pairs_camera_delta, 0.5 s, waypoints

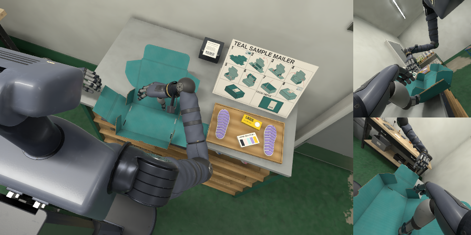R -110 -65 1020, -23 40 89, -92 -39 -6, 96, tips 16 -12 123, 21 106 124, 4 106 125, -12 107 122, -28 104 103. L -373 -125 1033, 62 51 60, -75 14 65, 39, tips 15 -20 124, 21 -74 126, 4 -74 126, -13 -74 122, -28 -77 109. Base. Camera 1856, 10 -46 -88

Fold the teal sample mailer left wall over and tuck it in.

R: thumb thumb_x=-1 thumb_y=+0 thumb_z=+0 index index_x=+0 index_y=+0 index_z=+0 middle middle_x=+0 middle_y=+0 middle_z=+0 ring ring_x=+0 ring_y=+0 ring_z=+0 little little_x=+1 little_y=+1 little_z=-1 | L: position x=+6 y=+13 z=+20 rotation rx=-0.9 ry=+2.7 rz=-1.5 thumb thumb_x=+0 thumb_y=+0 thumb_z=+0 index index_x=+0 index_y=+0 index_z=+0 middle middle_x=+0 middle_y=+0 middle_z=+0 ring ring_x=+0 ring_y=+0 ring_z=+0 little little_x=+0 little_y=+1 little_z=+0 | base forward=+0 left=+0 turn_left=+0.0
